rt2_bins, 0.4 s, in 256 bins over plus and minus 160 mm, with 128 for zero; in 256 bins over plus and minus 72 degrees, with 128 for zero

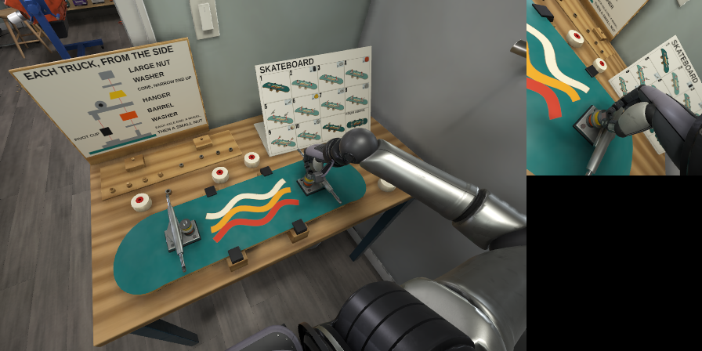R 436 -325 125, -2 1 -100, 100 4 -2, 4, tips 12 27 104, 13 52 105, 6 37 54, -8 34 48. Base. Head -25 52. Camera 119 -34 635, 56 -26 -79, -42 -91 0

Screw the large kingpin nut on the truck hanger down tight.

0 128 127 128 128 128 48 255 128 128 128 128 128 128 128 128 127 128 129 127 128 128 128 128 128
